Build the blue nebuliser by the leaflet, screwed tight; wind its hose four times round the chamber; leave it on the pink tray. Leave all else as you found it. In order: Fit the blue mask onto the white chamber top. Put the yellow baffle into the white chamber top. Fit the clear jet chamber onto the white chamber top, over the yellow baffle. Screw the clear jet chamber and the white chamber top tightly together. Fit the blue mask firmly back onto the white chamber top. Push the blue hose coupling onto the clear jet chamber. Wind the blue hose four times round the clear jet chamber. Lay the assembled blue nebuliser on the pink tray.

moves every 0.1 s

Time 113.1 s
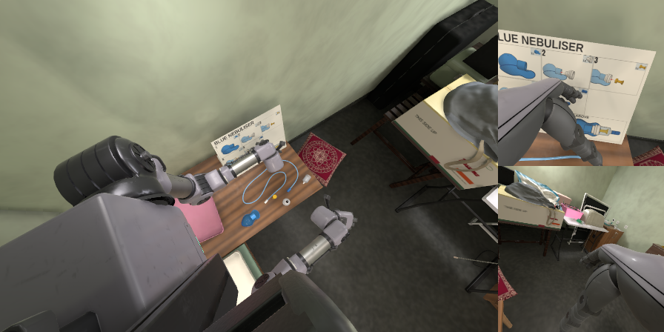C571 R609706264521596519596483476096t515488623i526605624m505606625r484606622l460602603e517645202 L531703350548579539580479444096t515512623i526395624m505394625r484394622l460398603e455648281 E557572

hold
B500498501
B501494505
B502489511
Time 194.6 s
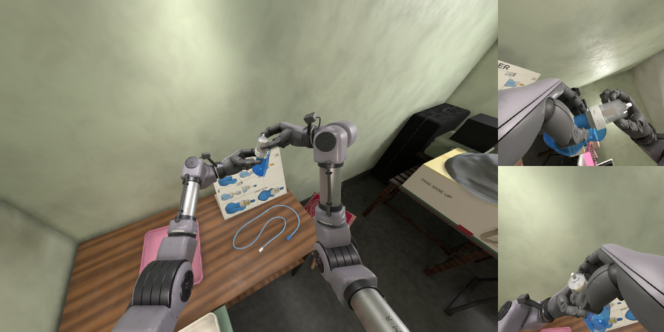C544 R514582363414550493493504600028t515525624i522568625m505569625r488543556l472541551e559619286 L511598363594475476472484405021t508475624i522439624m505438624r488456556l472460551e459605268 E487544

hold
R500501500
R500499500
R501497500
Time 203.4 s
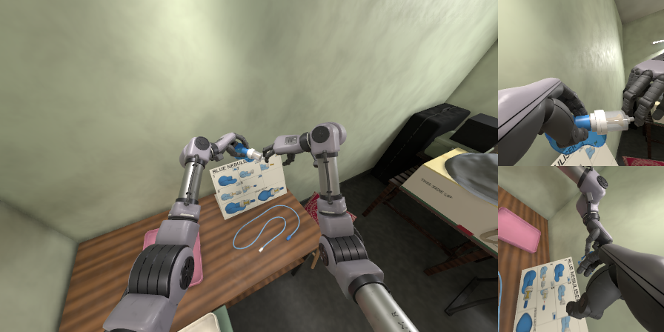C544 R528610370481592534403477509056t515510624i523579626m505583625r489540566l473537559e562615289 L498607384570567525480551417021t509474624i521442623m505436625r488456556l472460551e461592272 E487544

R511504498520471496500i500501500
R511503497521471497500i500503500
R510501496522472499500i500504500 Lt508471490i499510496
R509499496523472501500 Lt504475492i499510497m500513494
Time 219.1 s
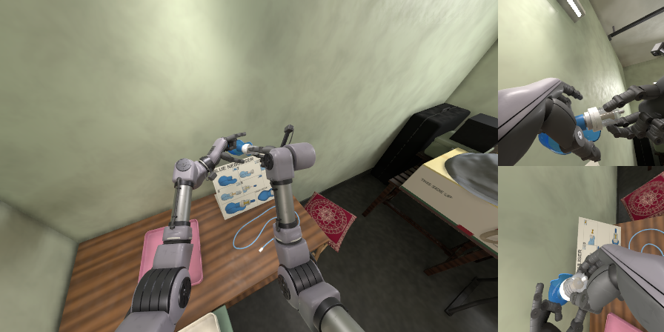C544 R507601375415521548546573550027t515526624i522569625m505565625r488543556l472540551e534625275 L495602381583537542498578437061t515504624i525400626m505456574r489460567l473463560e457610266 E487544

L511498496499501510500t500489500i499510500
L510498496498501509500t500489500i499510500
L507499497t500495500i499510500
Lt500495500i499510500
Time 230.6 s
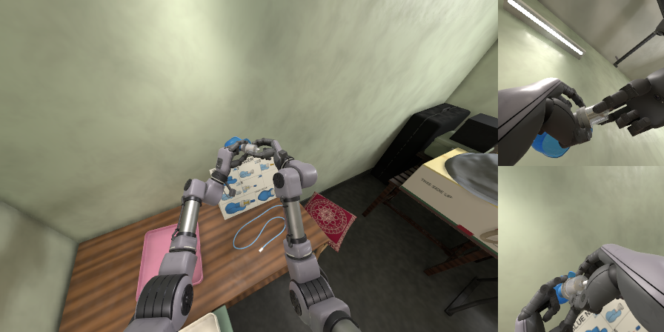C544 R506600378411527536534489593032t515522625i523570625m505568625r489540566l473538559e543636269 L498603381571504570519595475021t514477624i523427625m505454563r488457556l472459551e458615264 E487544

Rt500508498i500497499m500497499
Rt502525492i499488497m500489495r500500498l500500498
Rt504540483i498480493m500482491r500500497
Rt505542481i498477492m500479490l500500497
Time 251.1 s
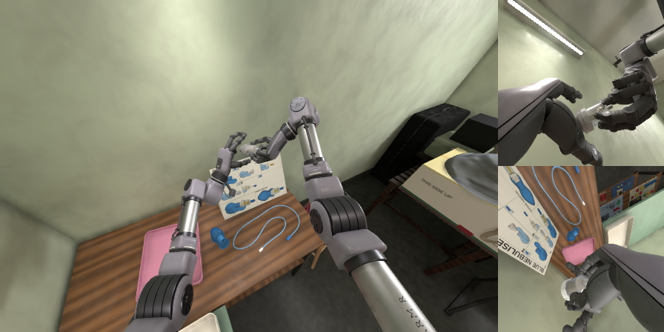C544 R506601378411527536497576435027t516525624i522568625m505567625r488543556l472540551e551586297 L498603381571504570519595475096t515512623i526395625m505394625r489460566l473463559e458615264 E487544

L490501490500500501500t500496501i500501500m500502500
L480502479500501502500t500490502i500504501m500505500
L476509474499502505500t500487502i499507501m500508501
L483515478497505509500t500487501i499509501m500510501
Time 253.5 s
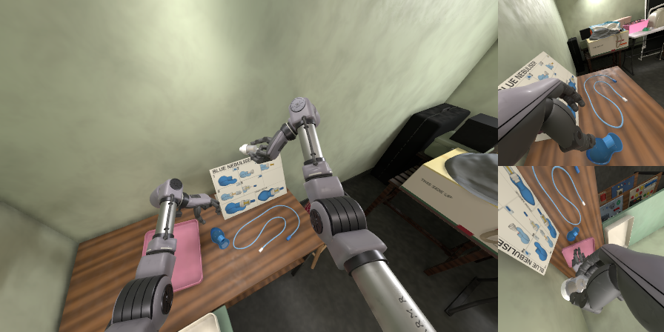C544 R506601378411527536497576435027t515525624i522568625m505567625r488543556l472540551e551587297 L459667342528594479423508437055t515488624i524418626m505418625r489460566l473463560e446616263 E487544

R500514500e500513500 L500514500e500516499
R500523500e500522500 L500523499e500523500
R500527500e500526500 L500527500e500522500
R500529500e500527499 L500528501e499522501
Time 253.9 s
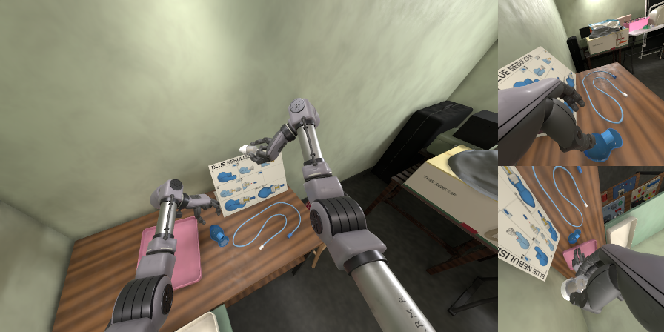C544 R505604378411527537496576435027t515525624i522568625m505567625r488543556l472540551e550588297 L458670343527594478422508438055t515488624i524418626m505418625r489460566l473463560e444617263 E487544

R500526500e500526500 L500526500e500523500
R500522500e500522500 L500522500e500523499
R500518500e500520500 L500519500e500523499
R500514500e500517501 L500514501e500523499
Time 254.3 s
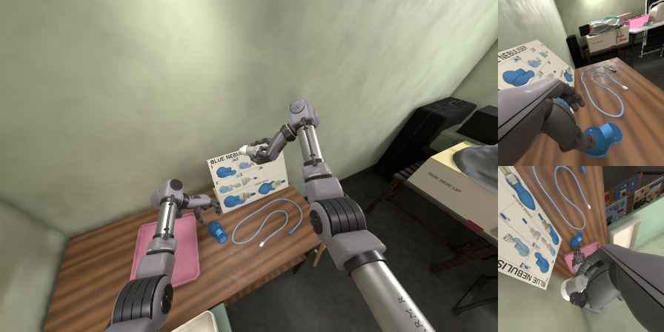C545 R501604377411527537496576435027t515525624i522568625m505567625r488543556l472540551e546588296 L454670342527594479422509438055t515488624i524418626m505418625r489460566l473463560e440617263 E487544

L500507500
R500501500
hold
hold
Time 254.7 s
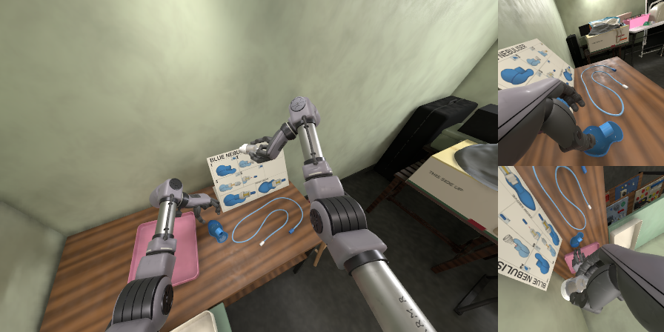C544 R502603378411527537496576435027t515525624i522568625m505567625r488543556l472540551e546589297 L455669343527594479422509438055t515488624i524418626m505418625r489460566l473463560e441619264 E487544

hold
hold
hold
L504514496
L509528492500501500500
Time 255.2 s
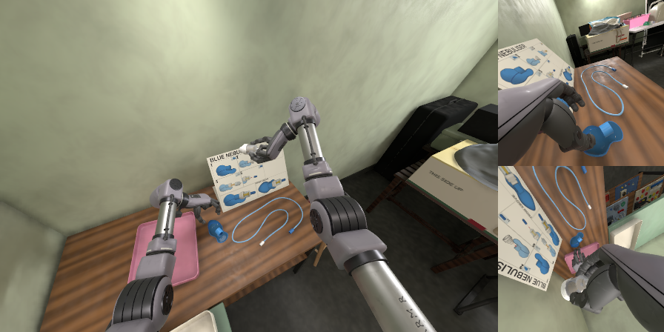C544 R502603379411527537496576435027t515525624i522568625m505567625r488543556l472540551e546589297 L455671343527594479422509438055t515488624i524418626m505418625r489460566l473463560e441619263 E487544

L512535489
L510532491500501500500
L507527493
L507523494
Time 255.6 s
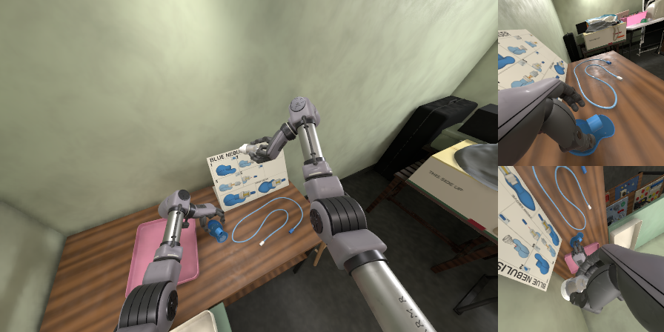C544 R502603378411527537496576435027t515525624i522568625m505567625r488543556l472540551e546589297 L459684339527594478421508439055t515488624i524418626m505418625r489460566l473463560e443622262 E487544

L506519495
L505516496
L503509498
hold
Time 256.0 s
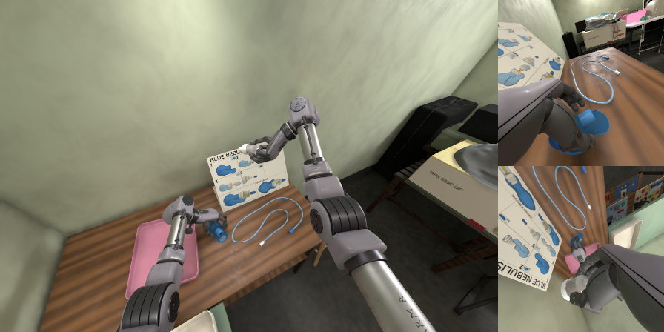C544 R502603378411527537496576435027t515525624i522568625m505567625r488543556l472540551e546589297 L461690337527594478421508439055t515488624i524418626m505418625r489460566l473463560e444623261 E487544

hold
L500501500t500498500i500502500m500501500
Lt500495500i500505500m500505500
Lt500495500
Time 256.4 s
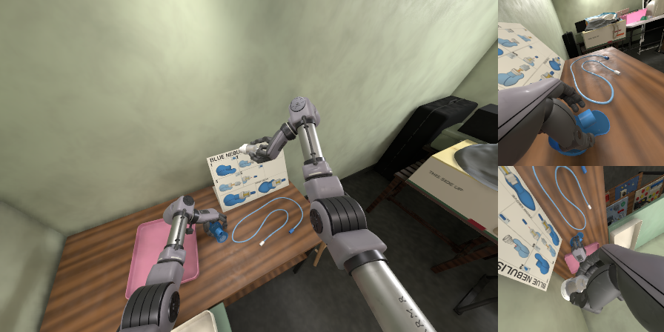C544 R502603378411527537496576435027t515525624i522568625m505567625r488543556l472540551e546589297 L461690338527594478421509439049t515485624i523421626m505421625r489460566l473463560e444623261 E487544

Lt500495500i500505500m500505500
Lt500496500i499506500m500505500
Lt500496500m500505500
Lt500496500i499506500m500505500
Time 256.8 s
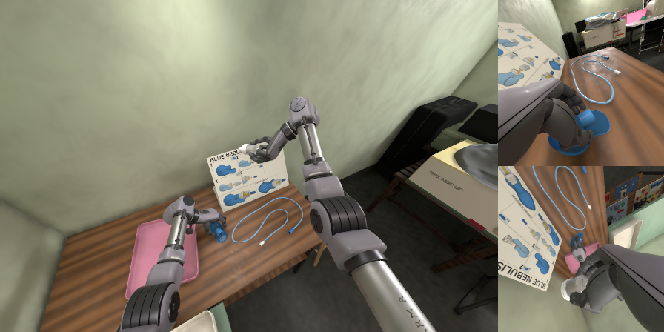C544 R502603378411527537496576435027t515525624i522568625m505567625r488543556l472540551e546589297 L461690338527594478421508439038t515480625i523428626m505428625r489460566l473463560e444623261 E487544

Lt500496500i499506500m500505500
Lt500495500i499506500m500505500
Lt500495500i499506500m500499500
Lt499498500i499506500
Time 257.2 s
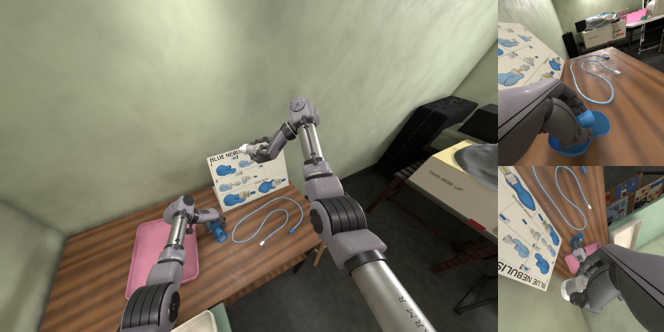C544 R502603378411527537496576435027t515525624i522568625m505567625r488543556l472540551e546589297 L461690338527594478421508439030t516477625i522434626m505429625r489460566l473463560e444623261 E487544

Lt499500500
Lt500488497i499506498m500507498r500500499l500500499
Lt502475493i499511496m500513496r500500497l500500497
Lt503467488i499515494m500516495
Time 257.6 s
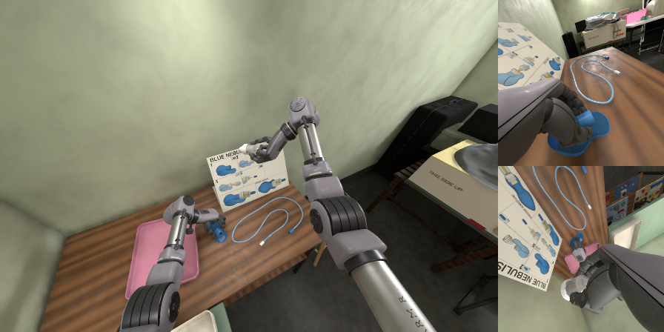C544 R502603378411527537496576435027t515525624i522568625m505567625r488543556l472540551e546589297 L461690338527594478421509439026t515475624i522437625m505431625r489460564l473463558e444623261 E487544

Lt502472490i499513495m500513495r500500497l500500497
Lt503470489i499515494m500515494r500500497l500500498
Lm500515494l500500498
Lr500500497l500500498
R499502500501499501500 L500498500l500500498
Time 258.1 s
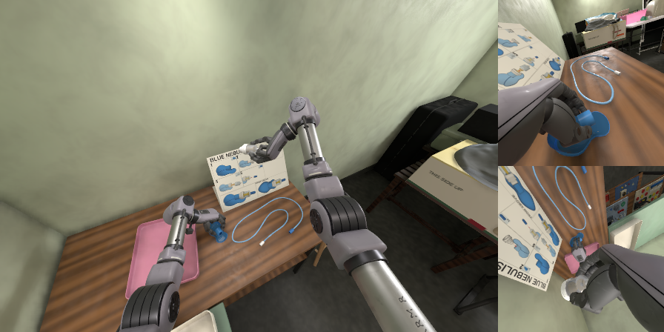C544 R502603378411527537496576435027t515525624i522568625m505567625r488543556l472540551e546589297 L461690338527594478421509439025t516474624i522436625m505431625r489460560l473463555e444623261 E487544

R491512498509493507500 L500485500r500499497l500499498
R483524497518486514500 L500471500t502475491i499515495m500513495r500499497l500499498
R479532494524483518500 L501465499502501499500t502479493i499513496m500510496
R481531494526484519500 L502467501504502498500t502476492i499514496m500512496r500499498l500499499
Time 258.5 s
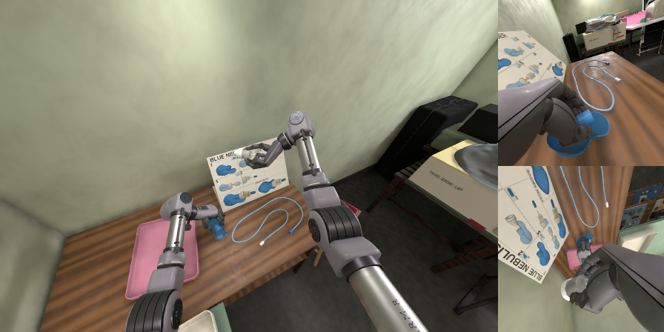C544 R496610377403506526492587451027t515525624i522568625m505567625r488543556l472540551e547599295 L461681338527594479421510439025t515473624i522436625m505432625r488459557l473462552e445628258 E487544

R483530492527486519500 L505473503509503495500t502473490i499516494m500513495l500499499
R485529491528488519500 L508479504514505493500t503472490i499517494m500514495r500499499
R488530489529491519500t502534487 L511486505519506490500t502475491i499515494m500512495r500499500l500499499
R491531488529494518500 L512489506523506488500t503472489i499516494m500514494l500499499
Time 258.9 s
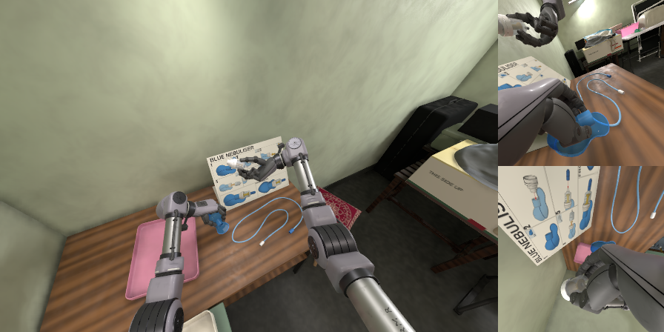C544 R489621372403474504474595485027t515525624i522568625m505567625r488543556l472540551e549612291 L465671340535594495419527448025t515473624i522436625m505432625r488457555l472461551e445632254 E487544

R494531486531497517500 L512489507526505487500
R496532484532499517500 L510488506528503488500t503471490
R499533483532502515500 L508487505529501489500m500513495
R502534484531505514500 L507486505529499489500
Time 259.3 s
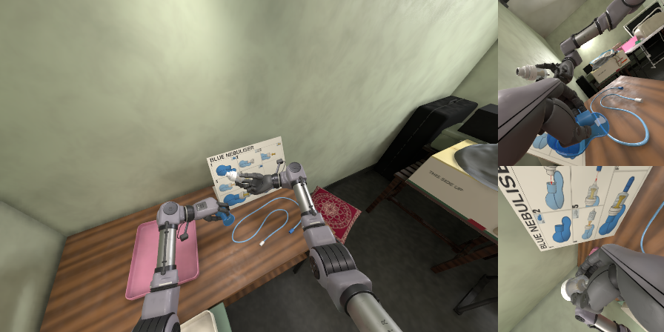C544 R488633366412455486453585525027t513525624i522568625m505568625r488543556l472540551e551626283 L470666344550582527424557469023t515473624i522436625m505435624r488457556l472460551e443639248 E487544

R505535482532509511500 L504484504529497490500
R507537481532512509500 L501483503529495490500
R508539480531514507500t506534487 L497482501529493491500
R508538480529515505500 L495481500528490491500
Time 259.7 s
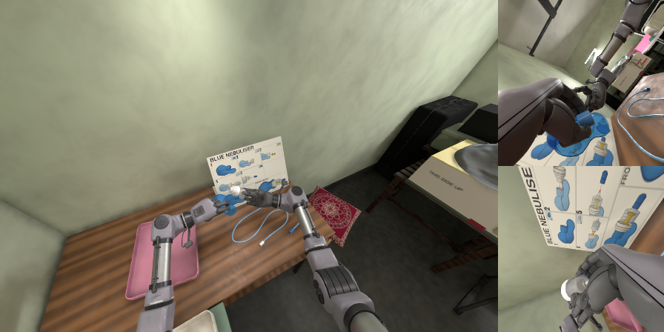C544 R490648358415452477450558564027t514525624i522568625m505568625r488543556l472540551e555639272 L471658346557558559434574491023t514473624i522436625m505435624r488457556l472460551e441646240 E487544

R506534482526516502500 L491480499528488492500
R501527483522515500500 L488482497526486493500
R491515486515511500500 L483483495525483493500t505471489i499517494m500509497
R482503489509507500500 L480484493524481493500
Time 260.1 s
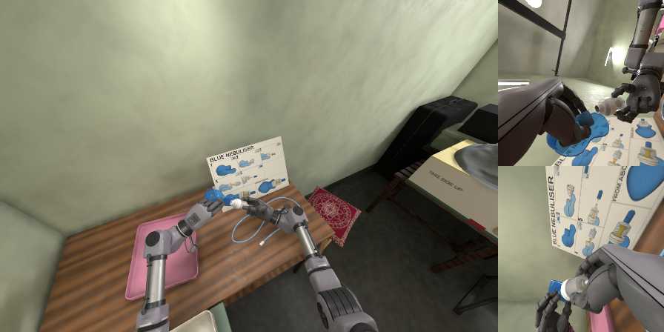C544 R490659351411458481465533588027t515525624i522568625m505567625r488543556l472540551e556647261 L465649346547525585442581508023t514473624i522436625m505435624r488457556l472460551e439651230 E487544

R475491492 L476486491522479494500
R473488493 L475488490519479495500
R482491496500500500500 L483494492512486496500
R493496499 L493498497505494498500
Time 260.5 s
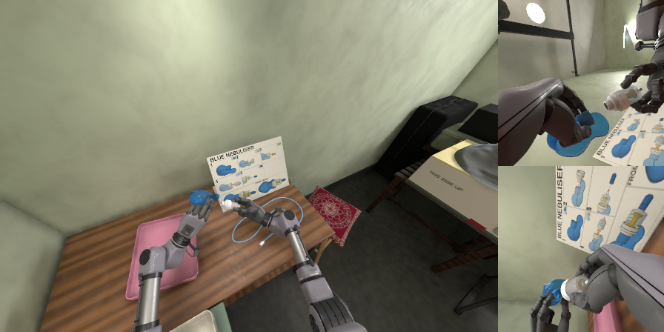C544 R481656348411459482467530590027t515525624i522568625m505567625r488543556l472540551e550650257 L456643343524500597444582514023t515473624i522436625m505435624r488457556l472460551e437655220 E487544

Lt505475491i499516494m500507497
Lt504480494i499513496m500505499
L500501500
Lm500504499
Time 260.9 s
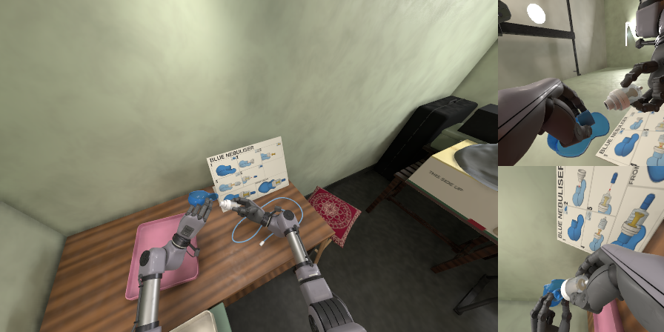C544 R481656348411459482468530590027t515525624i522568625m505567625r488543556l472540551e550650257 L455643343522498597445582514023t516473624i522435625m505435624r488457556l472460551e437655220 E487544

R498499501501499498500
R495496503503497495500
R491494503503496494500
R490493502502497496500
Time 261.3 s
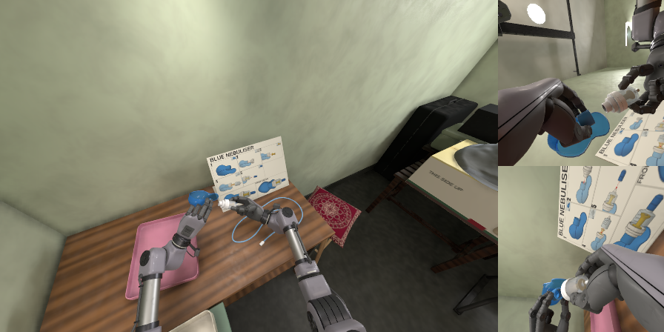C544 R479654349409464478466529589027t515525624i522568625m505567625r488543556l472540551e549648259 L455643343522498597445582514023t516473624i522435625m505435624r488457556l472460551e437655220 E487544

R490495499501498498500
R491495498501499499500
R492496499
hold
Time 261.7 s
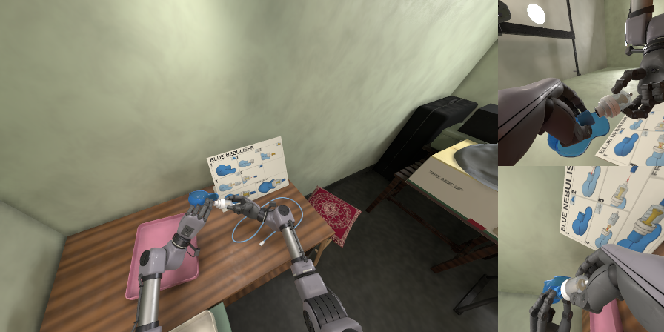C544 R475652348409466475465529589027t515525624i522568625m505567625r488543556l472540551e546648259 L455643343522498597445582514023t516473624i522435625m505435624r488457556l472460551e437655220 E487544

hold
hold
hold
hold
R499501499498502502500
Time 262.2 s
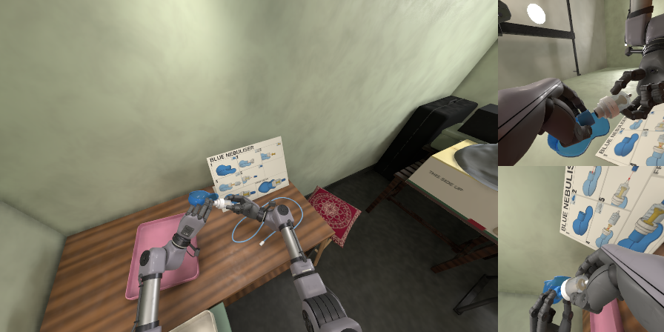C544 R475652349409466476465529589027t515525624i522568625m505567625r488543556l472540551e546648259 L455643343522498597445582514023t516473624i522435625m505435624r488457556l472460551e437655220 E487544

R499501498497504503500
R498501497
R497499498499502501500
R496498500
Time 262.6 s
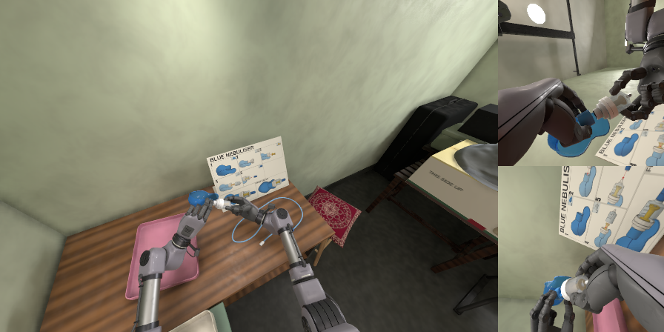C544 R474652348409463480468531590027t515525624i522568625m505567625r488543556l472540551e545649256 L456643343522498597445582514023t516473624i522435625m505435624r488457556l472460551e437655220 E487544

R495498500
R496498499
R496497499
R497498499
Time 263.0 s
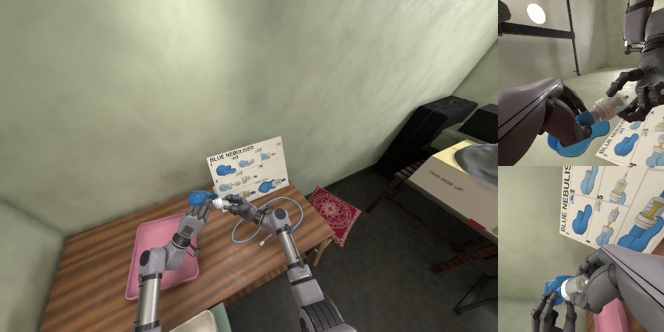C544 R472652348409463481468531590027t515525624i522568625m505567625r488543556l472540551e544650256 L455643343522498597445582514023t515473624i522435625m505435624r488457556l472460551e437655220 E487544

R496498499
R496498499 Lt503477493i499515495m500506498
R495497499 Lt504474491i499517494m500508497
Lt506471490i499518494m500509497
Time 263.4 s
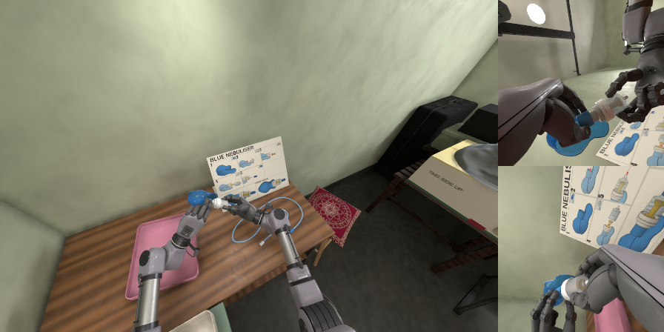C544 R472651347409463481468531590027t515525624i522568625m505567625r488543556l472540551e543650255 L455643343522498597444582514023t513473624i522436625m505435624r488457556l472460551e437655220 E487544

hold
hold
R500500500
R502500500
R503500500
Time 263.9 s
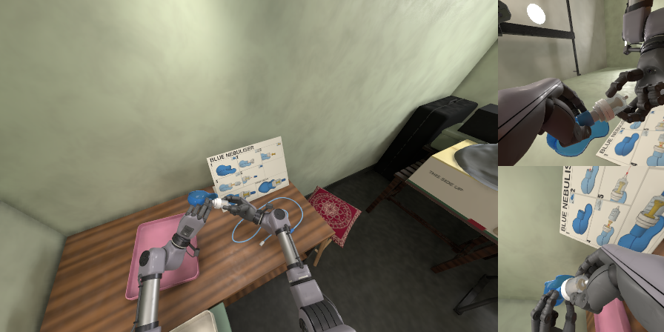C544 R472651348409463481468531590027t515525624i522568625m505567625r488543556l472540551e543650255 L455643343522498597444582514023t514473624i522436626m505435624r488457556l472460551e437655220 E487544

R503500499
Lt506474491i499516494m500507498
R501501500 Lt504480494i499514495m500503499
R500500500
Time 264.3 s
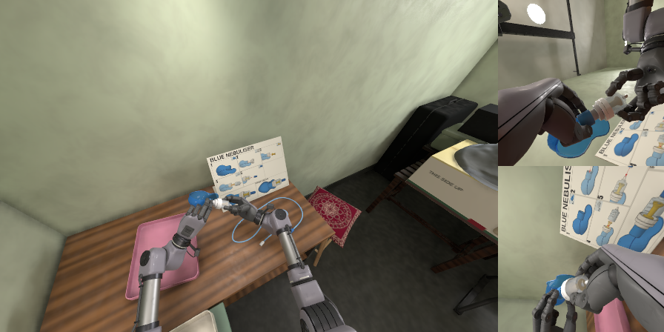C544 R473651347409463481468531590027t515525624i522568625m505567625r488543556l472540551e544650255 L456643343522498597445582514023t517473624i522435626m505436624r488457556l472460551e437655220 E487544

R498499500
R497499499
R497499499
R497498499
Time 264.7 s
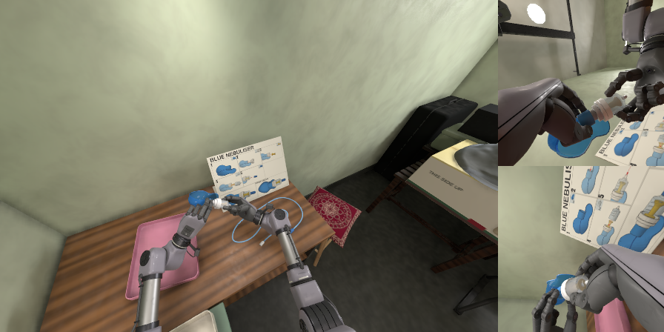C544 R472651347409463480468531590027t515525624i522568625m505567625r488543556l472540551e543650255 L455643343522498597445582514023t517474624i522435626m505435624r488457556l472460551e437655220 E487544

R497498500
hold
hold
Rt505534487
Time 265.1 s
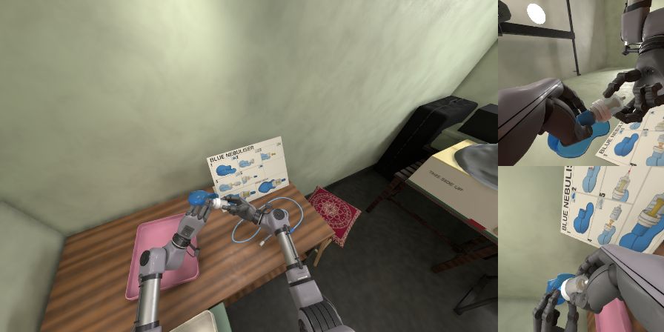C544 R471651347409463480468531590027t515525624i522568625m505567625r488543556l472540551e542650255 L455643343522498597445582514023t517474624i522435626m505435624r488457556l472460551e437655220 E487544

hold
Rt506539483i499480493m500481491 Lt502476492i499516494m500505498
Rt506542481i499479493m500479491 Lt503471489i498519493m500508497
Rt506542480i498478492 Lt503470489
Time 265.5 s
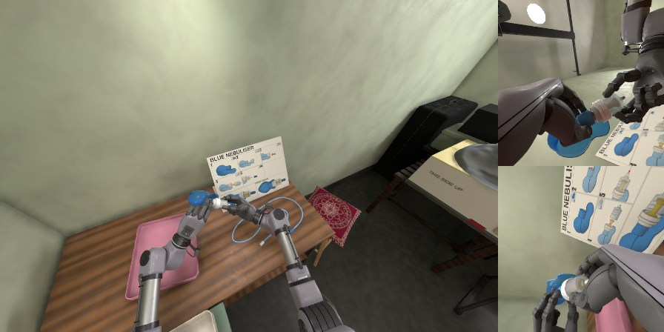C544 R471651347409463480468531590027t516525624i522568625m505567625r488543556l472540551e542650255 L455643343522498597445582514023t516473624i522436625m505435624r488457556l472460551e437655220 E487544

R499499499 L501500500t504467487i498521492m500511496
R498498499t505542480m500479490
R497498499 L501501500
R497499500 L501501501
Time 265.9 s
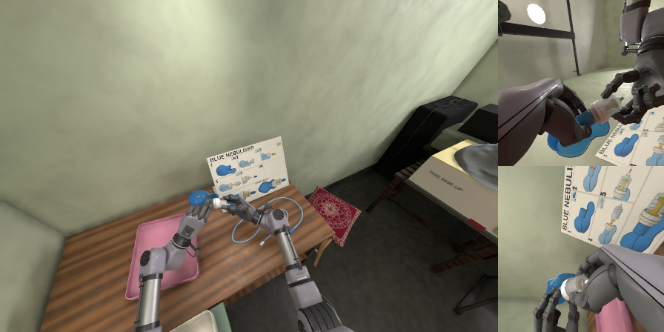C544 R470650347409463481468531590027t516526624i522568625m505567625r488543556l472540551e542650255 L456643343522498597445582514023t515473624i522436625m505436624r488457556l472460551e437655220 E487544

R497499500 L502501501t505465486i498523492m500512496
R496498499 Lt506461483i498525490m500514495
R496497499 Lt507458480i498526489m500516494
Lt508455478i498527488m500516493
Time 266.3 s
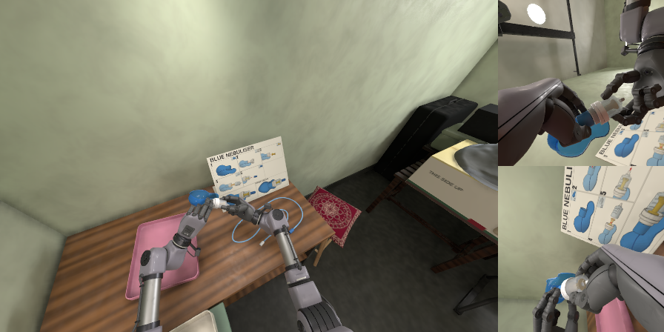C544 R470650347409463481468531590027t516526624i522568625m505567625r488543556l472540551e542650254 L456643343522498597445582514022t514473624i522437626m505436625r488457556l472460551e437655221 E487544

hold
Lm500516492
hold
R496497499 L502503500
R495496499 L503503501
R494496499 L504503501
R493495499
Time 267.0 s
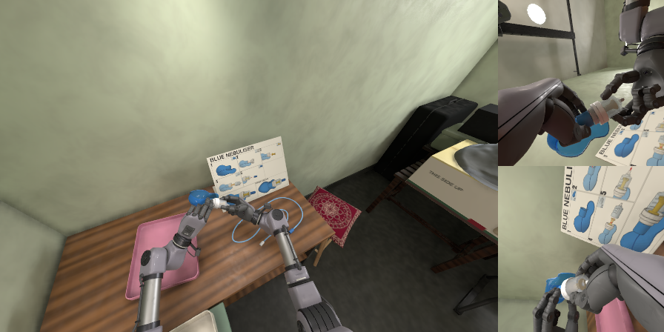C544 R470650347409463481469531590027t516526624i522568625m505567625r488543556l472540551e541650254 L456643343522498597445582514022t513473624i522437626m505436624r488457556l472460551e437655221 E487544

R493495498
R493494498 L504503500
L504504500t511456477
hold
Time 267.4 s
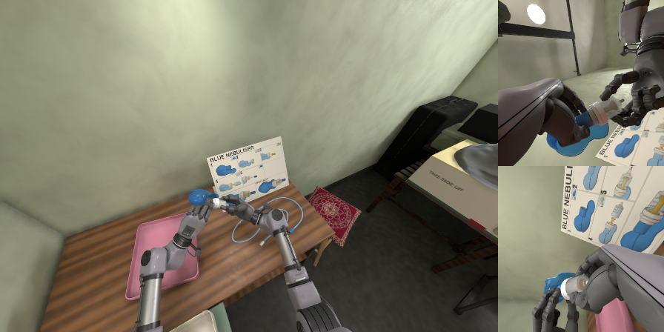C544 R470650347409463481469531590027t516526624i522568625m505567625r488543556l472540551e541650254 L456643343522498598445582514022t512473624i522437625m505436624r488457556l472460551e438656220 E487544

hold
R495496499 L502503501t512456477
R497497500
R499498500 L501502500
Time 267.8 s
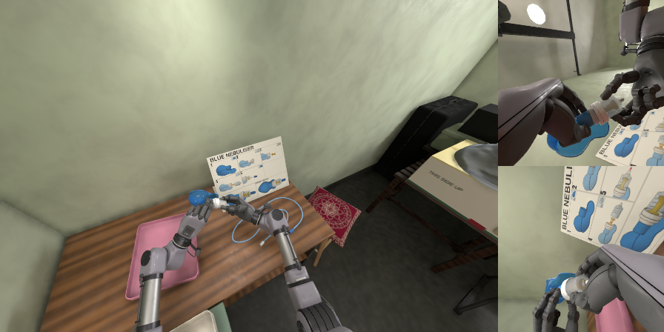C544 R470650347409463481468531590027t516526624i522568625m505567625r488543556l472540551e541650254 L456643343522498597445582514022t514473624i522437626m505437624r488457556l472460551e437655221 E487544

R500498500 L501501500
R500499500 L500501500
R500500500
R501500500t504542480 L499500501
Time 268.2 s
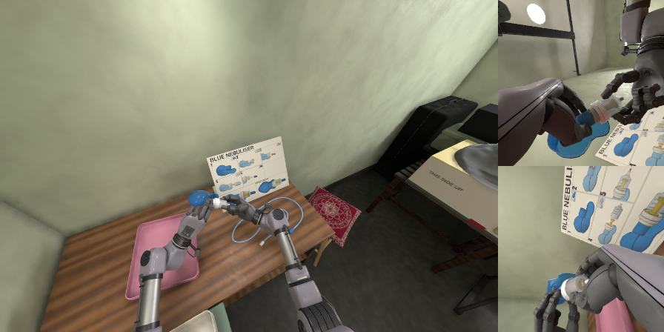C544 R471650347409463481468531590027t516526624i522568625m505567625r488543556l472540551e542650255 L456643343522498597445582514022t516473624i522436626m505437624r488457556l472460551e437655220 E487544

R501500500
Lt508458480i498526488m500514494
Lt506465486i498523491m500510496
Lt506467487i498522492m500509497
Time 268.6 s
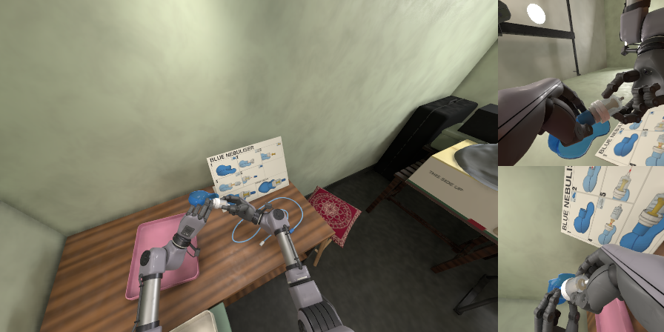C544 R471650347409463481468531590027t515526624i522568625m505567625r488543556l472540551e542650255 L456643343522498597445582514022t518473624i522436626m505437624r488457556l472460551e437655221 E487544

L500499500t505465486i498523491
Lt505467487i498522492
Li498522491
R501501500
R502501500 L499500500
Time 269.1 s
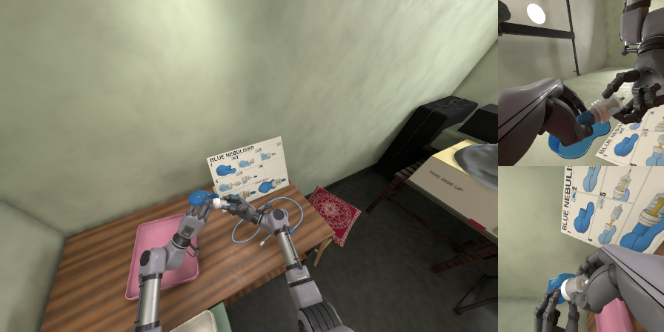C544 R471650347409463481468531590027t515526624i522568625m505567625r488543556l472540551e542650255 L456643343522498597445582514022t518474625i522436626m505437625r488457556l472460551e437655220 E487544

R503501500
R502501500 L499499500t504467487
Lm500508497
hold
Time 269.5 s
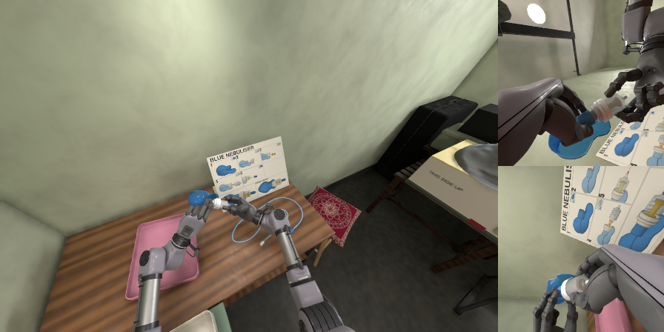C544 R472651347409463481468531590027t515526624i522568625m505567625r488543556l472540551e543650255 L455643343522498597445582514022t518474625i522436626m505437625r488457556l472460551e437655220 E487544

Lt503466487
hold
R501500500
R503501501 L498500500
